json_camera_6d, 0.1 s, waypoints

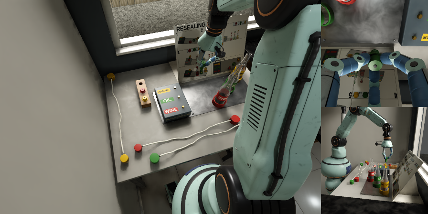R 199 -206 703, 0 51 86, -97 -19 12, 19, tips 0 -16 147, 15 10 147, -15 8 146. Base. Head -17 59. Camera 698, 0 -52 -86
{"arm": {"position": [0.199, -0.206, 0.703], "rotation": [-0.227, 0.835, -0.501, -0.974, -0.195, 0.116], "gripper": 0.019, "thumb": [0.000, -0.016, 0.147], "index": [0.015, 0.010, 0.147], "middle": [-0.015, 0.008, 0.146]}, "base": [0.000, 0.000, 0.000], "head": [-0.289, 1.029]}

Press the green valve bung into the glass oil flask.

{"arm": {"position": [0.226, -0.213, 0.693], "rotation": [-0.219, 0.836, -0.503, -0.976, -0.186, 0.116], "gripper": 0.004, "thumb": [0.000, -0.010, 0.144], "index": [0.007, 0.003, 0.142], "middle": [-0.008, 0.005, 0.142]}, "base": [-0.001, 0.000, 0.000], "head": [-0.290, 1.028]}
